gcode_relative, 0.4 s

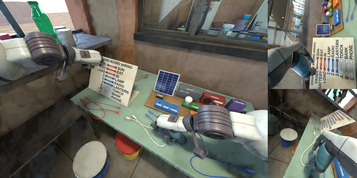R 468 -101 77, 0 0 -100, 53 85 0, 7, tips 24 38 133, 26 78 135, 9 54 91. L 713 297 306, 69 25 -68, -45 88 -13, 11, tips 21 -36 153, 23 -80 155, 9 -54 93. Base. Camera 232 12 575, 75 10 -66, 14 -99 0

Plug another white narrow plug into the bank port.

T1 G91 G1 X10.2 Y24.8 Z13.6 A0.0 B0.2 C15.2 S8.8
T1 M100 (thumb) 0.0 -0.1 0.5
T1 M100 (index) 0.3 0.0 0.5
T1 M100 (middle) 0.0 0.0 1.2
T2 G91 G1 X-30.0 Y-75.3 Z-0.4 A0.1 B0.2 C-10.4 S10.7
